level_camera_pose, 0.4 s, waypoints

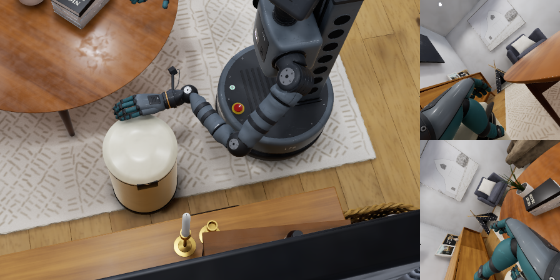R -106 1500 1086, -47 -4 -88, -86 24 45, 96, tips 15 -12 123, 21 106 124, 4 106 125, -13 107 122, -28 104 102. L -186 1868 894, -67 72 -16, 69 69 19, 82, tips 15 3 124, 21 -95 125, 4 -94 125, -13 -94 122, -28 -94 107. Camera 2254, 5 92 39, 100 -5 0
R474875522453496412414524545096t500500500i500500500m500500500r500500500l500500500 L453967473433572484569569519082t500500500i500500500m500500500r500500500l500500500

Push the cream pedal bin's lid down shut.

L454974473433572484570569518081t499498501l500498499
